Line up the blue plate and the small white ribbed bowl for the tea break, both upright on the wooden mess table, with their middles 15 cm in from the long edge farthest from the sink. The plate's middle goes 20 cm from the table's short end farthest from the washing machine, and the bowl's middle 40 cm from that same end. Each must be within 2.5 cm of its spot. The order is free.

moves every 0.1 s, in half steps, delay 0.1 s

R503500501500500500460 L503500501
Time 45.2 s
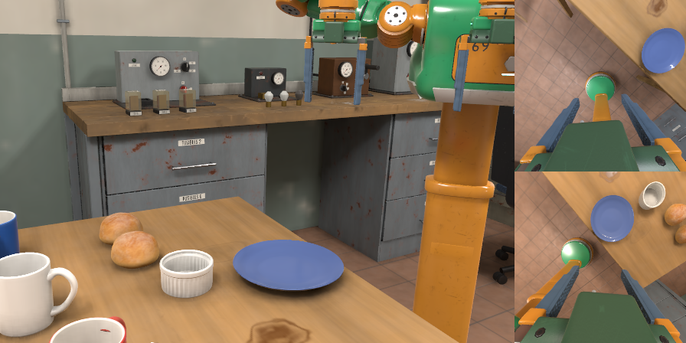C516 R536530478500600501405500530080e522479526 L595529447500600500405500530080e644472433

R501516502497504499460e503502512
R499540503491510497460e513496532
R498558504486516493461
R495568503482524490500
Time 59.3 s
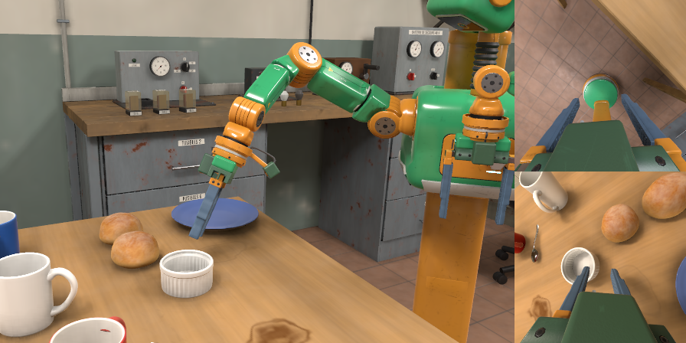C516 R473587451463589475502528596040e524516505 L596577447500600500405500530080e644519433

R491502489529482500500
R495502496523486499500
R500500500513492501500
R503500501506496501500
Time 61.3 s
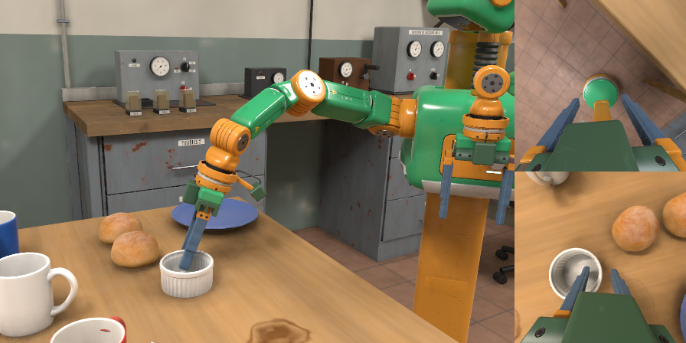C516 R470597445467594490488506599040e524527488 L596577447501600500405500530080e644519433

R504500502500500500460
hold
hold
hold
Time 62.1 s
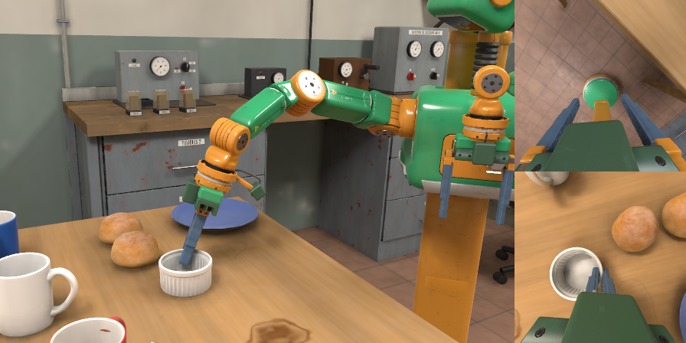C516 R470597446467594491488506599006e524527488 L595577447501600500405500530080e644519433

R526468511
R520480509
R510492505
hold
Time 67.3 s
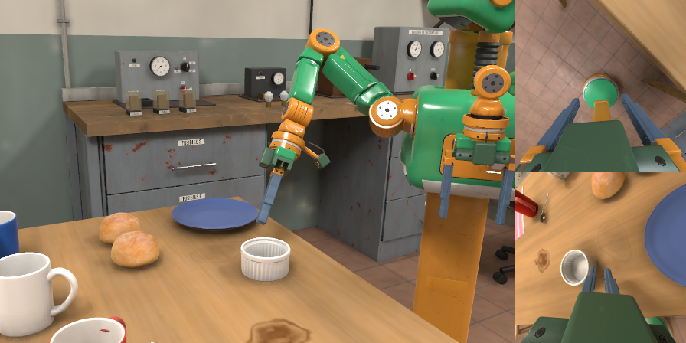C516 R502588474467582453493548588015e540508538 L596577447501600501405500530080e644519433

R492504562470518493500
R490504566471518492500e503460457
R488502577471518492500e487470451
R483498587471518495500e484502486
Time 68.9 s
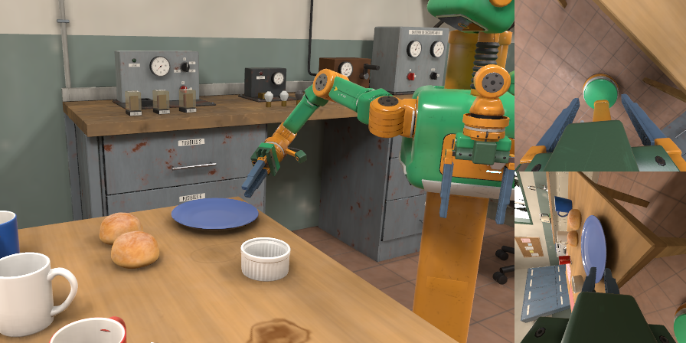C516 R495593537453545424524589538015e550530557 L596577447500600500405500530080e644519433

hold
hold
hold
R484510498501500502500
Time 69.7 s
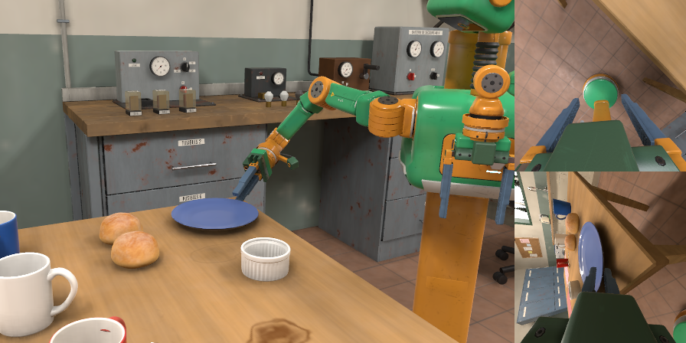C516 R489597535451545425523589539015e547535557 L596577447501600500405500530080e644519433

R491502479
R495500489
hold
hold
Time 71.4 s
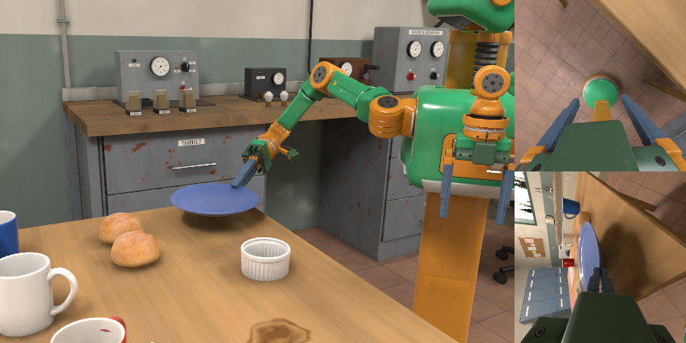C516 R488588528450543425521590537003e548526555 L596577447501600500405500530080e644519433

hold
R514506467497494499500e486496490
R525518439496488498500e477494484
R524534442496486498500e477516491
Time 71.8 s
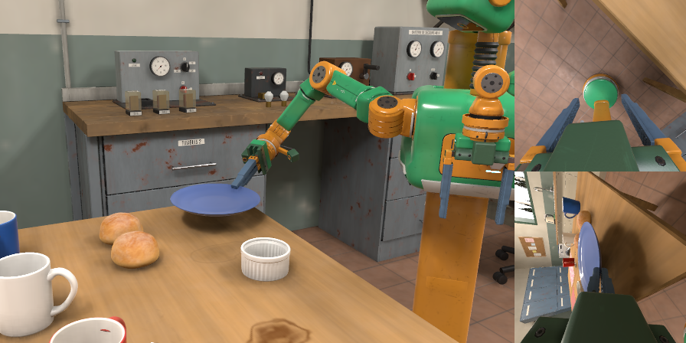C516 R489589526451543424520590538003e547525554 L596577447501600500405500530080e644519433

R517544463497490499500e483532499
R509540480e488532500
R506526494498498501500e493522500
R504510500e497510499
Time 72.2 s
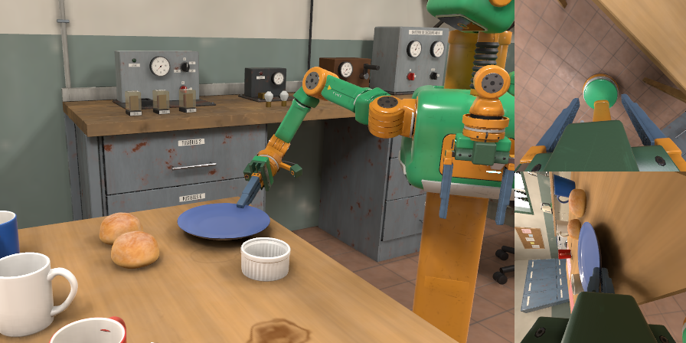C516 R491598517457543421519590539003e543529553 L595577447501600500405500530080e644519433

Re497506499
hold
hold
R502498499500500500510
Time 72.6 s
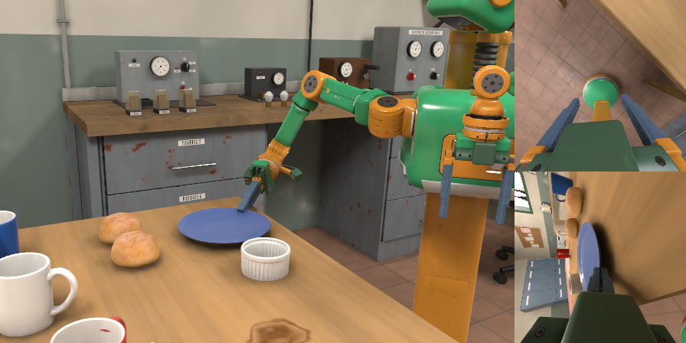C516 R492600517458543420519590539003e542531553 L596577447501600500405500530080e644519433

R502498499500500500509
hold
hold
R502500503
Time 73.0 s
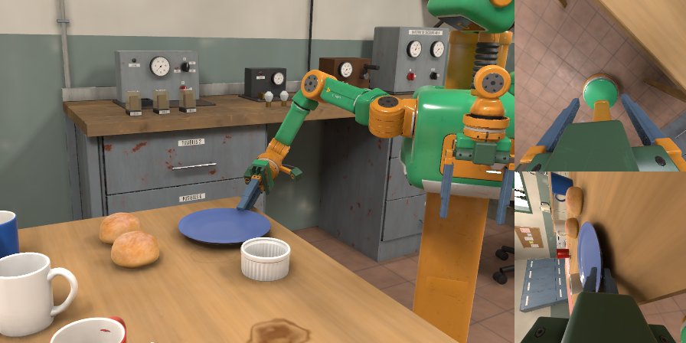C516 R492599516458543420519590539012e542531553 L596577447500600500405500530080e644519433

R510492515
R517482530
R520460535
R518442531 L503500501
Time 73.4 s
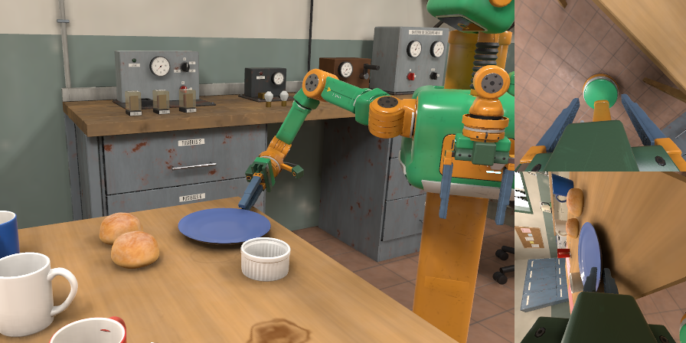C516 R493598519458543420519590539012e543529554 L596577447501600500405500530080e644519433

R514426522499500498500
R510420515e504442473
R507426510e492448465
R504440507498502501500e488460467
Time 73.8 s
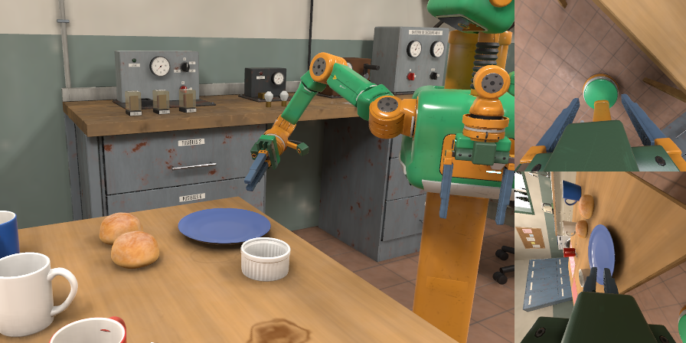C516 R496583525458544421520590539012e546518551 L596577447501600500405500530080e644519433

R502464503
hold
R500496500
hold
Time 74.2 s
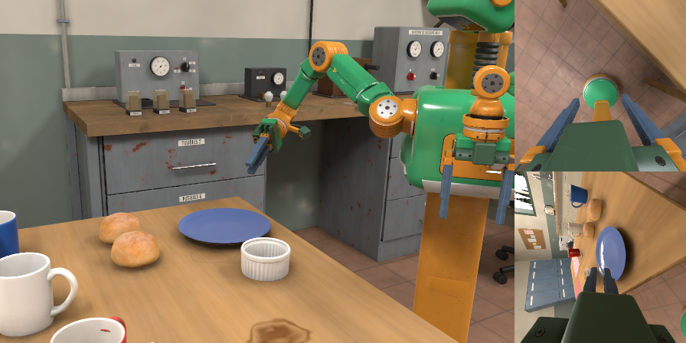C516 R497575526457544421520590539012e545512546 L596577447501600500405500530080e644519433

hold
hold
hold
hold
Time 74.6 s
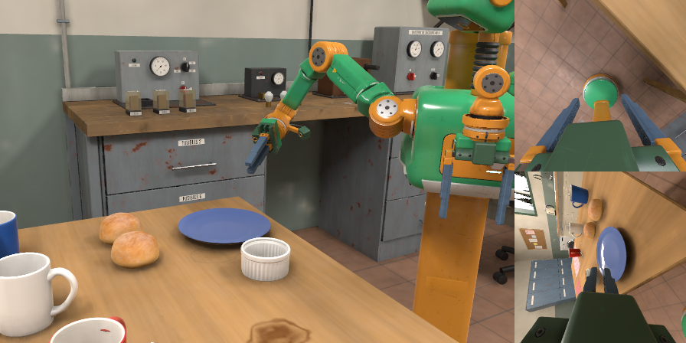C516 R496575526457543421519590539012e545512546 L596577447501600500405500530080e644519433

hold
hold
hold
hold
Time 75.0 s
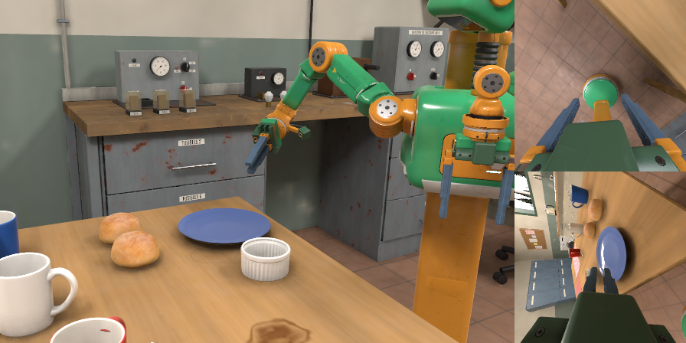C516 R496575526457543421519590539012e545512546 L596577447501600500405500530080e644519433

done
